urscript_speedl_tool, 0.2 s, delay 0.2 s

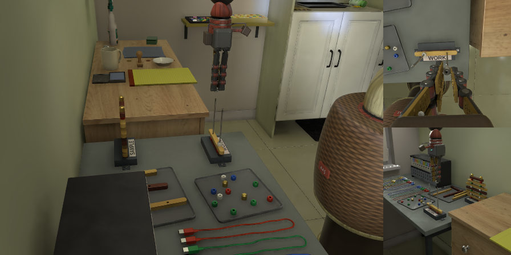R 91 372 1018, 1 100 0, -20 0 98, 13. Base. Camera 1384, 1 46 89, 100 -3 0

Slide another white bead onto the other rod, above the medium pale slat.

speedl(in_tool([0.000, 0.003, 0.051, 0.00, 0.00, 0.00]), a=5)
rq_move(255)
set_base([0.000, 0.000, 0.00])
